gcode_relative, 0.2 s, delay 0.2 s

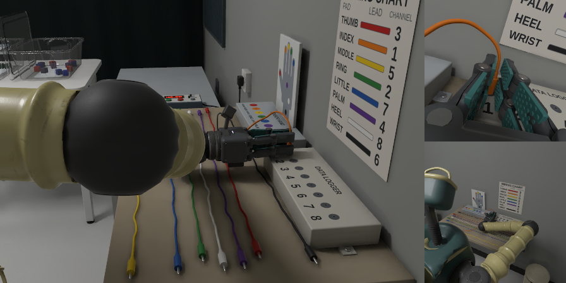R 796 279 870, 98 22 0, 22 -98 0, 10. Base. Camera 718 -573 1219, -9 92 -38, 100 10 0

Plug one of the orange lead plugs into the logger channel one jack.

G91 G1 X0.0 Y0.0 Z0.0 A0.0 B0.2 C0.0 S23.3
